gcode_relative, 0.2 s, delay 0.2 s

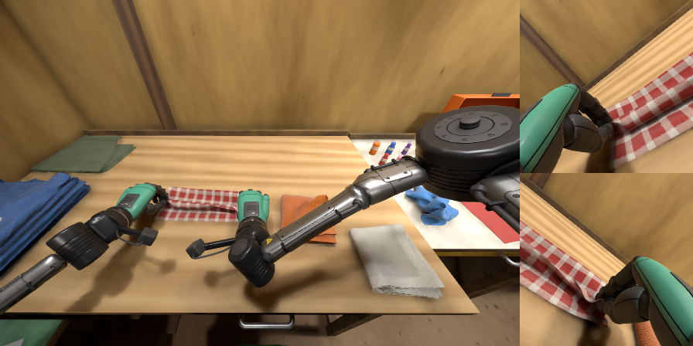R 470 35 853, 51 1 -86, 86 4 51, 0, tips 15 42 124, 22 50 126, 4 48 126, -13 47 122, -28 49 109. L 494 288 851, 51 -3 -86, -86 5 -51, 0, tips 14 -47 121, 17 -60 126, 4 -54 124, -13 -50 122, -28 -52 109. Base. Head 0 32. Camera 165 0 1261, 75 0 -66, 0 -100 0

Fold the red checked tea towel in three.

T1 G91 G1 X-0.2 Y-0.1 Z-0.3 A0.0 B-0.3 C0.0 S0.0
